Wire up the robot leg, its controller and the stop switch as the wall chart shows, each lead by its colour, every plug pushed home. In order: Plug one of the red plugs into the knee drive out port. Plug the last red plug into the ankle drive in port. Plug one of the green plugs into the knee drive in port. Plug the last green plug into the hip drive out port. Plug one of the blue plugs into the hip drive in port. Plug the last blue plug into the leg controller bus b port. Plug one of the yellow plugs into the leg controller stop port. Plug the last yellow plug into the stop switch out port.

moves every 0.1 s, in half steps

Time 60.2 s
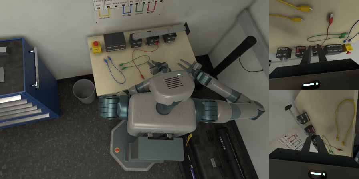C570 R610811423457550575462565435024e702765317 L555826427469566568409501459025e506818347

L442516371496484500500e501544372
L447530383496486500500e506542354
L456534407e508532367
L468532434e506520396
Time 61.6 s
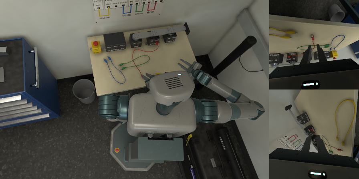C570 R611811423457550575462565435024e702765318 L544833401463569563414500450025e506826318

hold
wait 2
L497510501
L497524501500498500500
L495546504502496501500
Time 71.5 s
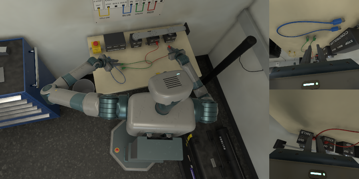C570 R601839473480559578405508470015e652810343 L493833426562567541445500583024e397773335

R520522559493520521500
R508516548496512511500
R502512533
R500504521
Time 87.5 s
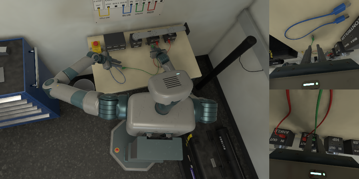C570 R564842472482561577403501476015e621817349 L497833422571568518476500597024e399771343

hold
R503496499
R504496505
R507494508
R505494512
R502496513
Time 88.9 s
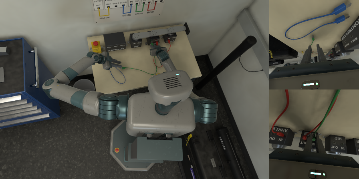C570 R563841478481562576403500476015e620815354 L497833422571568518476500597024e399771343

R499498518502502501500
R499498522
R498498524
R499498527
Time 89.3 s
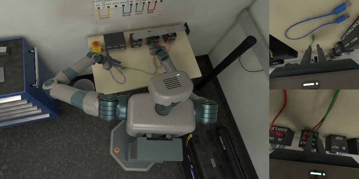C570 R563841479481562577403500476015e618814355 L497833422571568518476500597024e399771343

R502500501500500500500
R503498499
hold
hold
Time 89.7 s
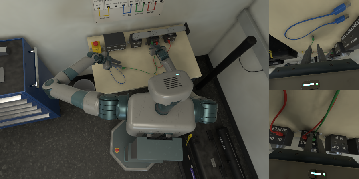C570 R563841479481562576403500476015e618814355 L497833422571568518476500597024e399771344

R502498501
hold
R501498498
hold
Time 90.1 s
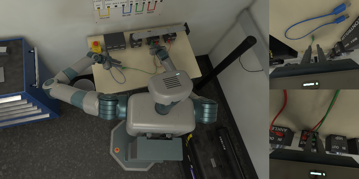C570 R563841479481562576403500476015e618814355 L497833422571568518476500597024e399771343

hold
hold
R502498497500500500513 L505508496
L508522498500502500500
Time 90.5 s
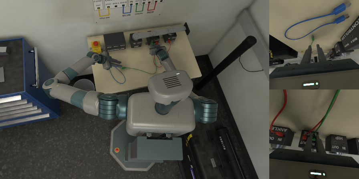C570 R563841479482562576403500476016e618814355 L497833422571568518476500597024e399771343

L515546497500504500500
L519564499500504500500
L519568499500504500500
R501496498 L513560501
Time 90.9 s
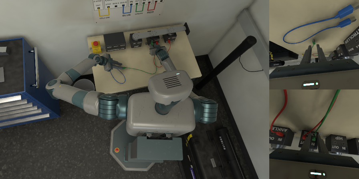C570 R563841479482562576403500476028e618814355 L499842422572568516478500598024e402776344

R504490493 L508544498
R506478485502500501500 L504528497502502501476
R509458468
R510440450500496504500
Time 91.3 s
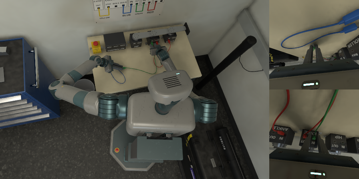C570 R564839477481562577403500476028e620815354 L500847422572568515479500598012e405779344

R502430435498484512500
R492430424494472519500
R479438419489460528500
R469444416485452535500
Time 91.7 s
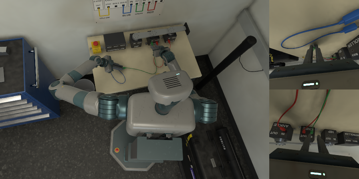C570 R563830468471561574405494468028e629814350 L500847422572568516479499598012e405779344

R462448417481446538500
R460450416477442540500
R460450416474440538500
R461448418470440536500
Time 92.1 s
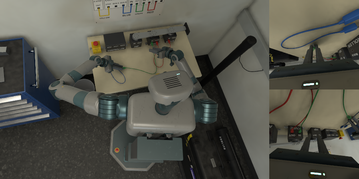C570 R556821454438559552424470443028e643809352 L500847422572568516479500598012e405779344

R462450421470444533500
R465452428470448529500
R473462441477460521500
R481470460482470515500
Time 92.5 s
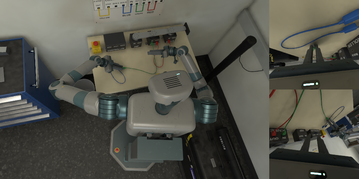C570 R551815442419554523448450431028e648803357 L500847422572568515479500598012e405779344

R490480476
hold
hold
hold
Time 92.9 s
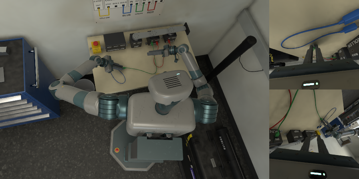C570 R550812439415551514455445430028e648802359 L500847422572568515479500598012e405779344

hold
R495500497499496502500 L501492498
R489504496495492504500 L501478498
R473508492489482508500 L503452499502500501500
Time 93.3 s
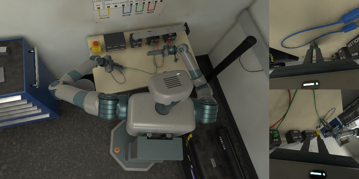C570 R548813439414550511457443430028e647802360 L500846422572568515479500598012e404779344

R458512488482472511500 L508426502506502501500
R448514487480466512500 L518416508515510502500
R446514486477464512500 L533420514526518503500
R456510489481470510500 L546432524539526504500
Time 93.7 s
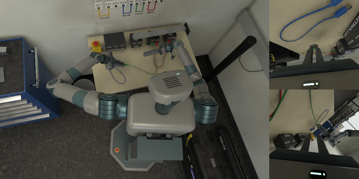C570 R541815438411545490474433430028e639800367 L503834424572567518485491598012e402775346

R469504490485478506500 L558442528548532504500
L565450532555534504500e524510532
R492498493 L566452533559536501500
L568456534559536497500
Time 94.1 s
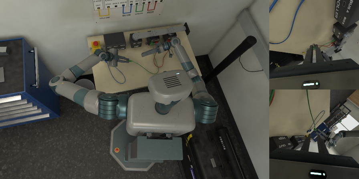C570 R537816437411543482480429432028e633798372 L513826429574563523504462592012e405776350

L565456535559536494500
L564460534556534490500
L558464532552532490500
L546470524540524490500
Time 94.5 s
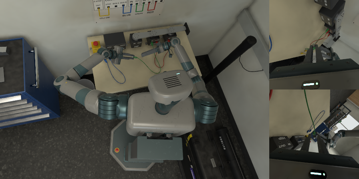C570 R537816437412543482480429432028e633798372 L522821435582552525517437575012e410780353

L533478514529518493500
L519486506
hold
hold
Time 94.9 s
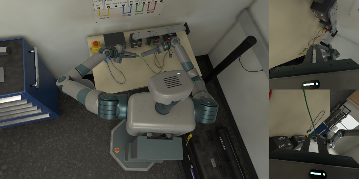C570 R537816437412543482480430432028e633798372 L525819436584548525520429568012e413783355

hold
L501498498
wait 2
R493504496
R482510495
R466518490
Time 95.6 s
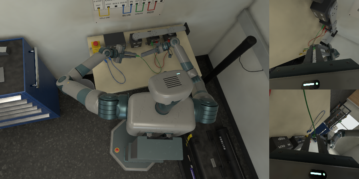C570 R536817437412543482480429432028e633799372 L525819436584548525520429568012e413783355

R456522489501500503500
R458520488
R469516490
R483508493
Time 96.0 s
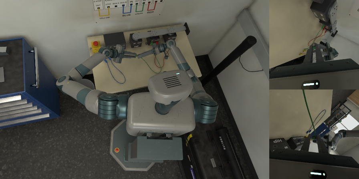C570 R529820435411542482480429432028e628800372 L525819436584548525520429568012e413783355

hold
hold
R501498498501500498472
hold
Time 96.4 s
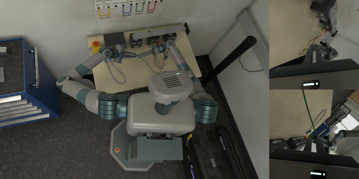C570 R529821435411542482480430432015e628801371 L525819437584548525520429568012e413783355

hold
hold
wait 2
L502498497501500503512
hold
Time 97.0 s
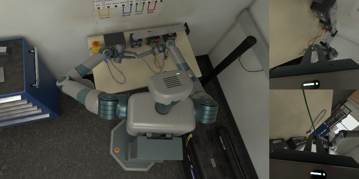C570 R529821435411543482480430432015e628801372 L525819436584548525520429568024e413783355

hold
L501498498500500500500
L497496496
L490490494
